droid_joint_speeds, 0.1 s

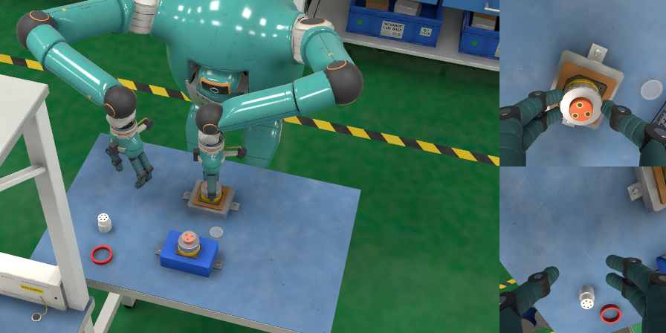R joints 129 62 -89 102 107 -84 -1, 507 -120 907, -1 1 -100, 40 92 0, 54, tips 0 -36 146, 12 35 147, -12 35 147. L joints 138 54 -104 110 -71 68 95, 456 70 862, -1 0 -100, 95 31 -1, 40, tips 0 28 145, 12 -29 146, -12 -29 146. Torso joints 365. Base. Camera 1608 408 2263, -66 -14 -74, -25 97 4

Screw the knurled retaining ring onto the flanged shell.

[0.00, 0.00, 0.00, 0.00, 0.00, 0.00, 0.00, 0.57, 0.000, 0.000, 0.000, 0.000, 0.000, 0.000, 0.000, 0.000, 0.000, -0.19, -0.02, 0.26, -0.05, -0.11, 0.23, -1.95, 0.80, 0.000, 0.000, 0.000, 0.000, 0.000, 0.000, 0.000, 0.000, 0.000, 0.000, 0.000, 0.000, 0.00]
